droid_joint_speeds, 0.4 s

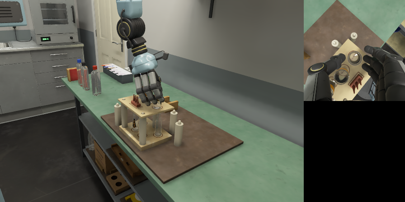R joints 36 54 1 123 52 -22 74, 486 -402 222, 7 -40 -91, -96 -28 5, 51, tips 0 -38 176, 30 36 178, 0 36 178, -30 36 178. Torso joints 853. Base. Camera -187 -835 550, 76 51 -40, 57 -82 2

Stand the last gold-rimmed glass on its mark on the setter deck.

[-0.16, -0.30, -0.11, 0.19, 0.21, 0.12, -0.13, 0.67, 0.000, 0.000, 0.000, 0.000, 0.000, 0.000, 0.000, 0.000, 0.000, 0.000, 0.000, 0.000, 0.000, 0.000, 0.000, 0.000]
